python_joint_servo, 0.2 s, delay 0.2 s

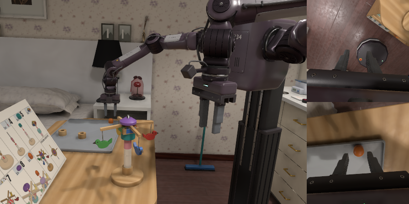R joints 85 66 -129 51 -53 24 -156, 421 -634 64, 0 1 -100, -87 49 1, 44. L joints 129 53 -126 109 -79 20 140, 460 277 308, 0 0 -100, 0 -100 0, 40. Torso joints 798. Base. Camera 878 732 520, -47 -85 -25, -88 47 4
right.servo_j([1.482, 1.149, -2.246, 0.886, -0.918, 0.425, -2.731])
right.gripper.move(0.044)
left.servo_j([2.245, 0.923, -2.198, 1.894, -1.385, 0.346, 2.446])
left.gripper.move(0.040)
torso.move(0.798)
base.move(0.000, 0.000, 0.000)

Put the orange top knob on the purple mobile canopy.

right.servo_j([1.486, 1.153, -2.245, 0.897, -0.922, 0.417, -2.728])
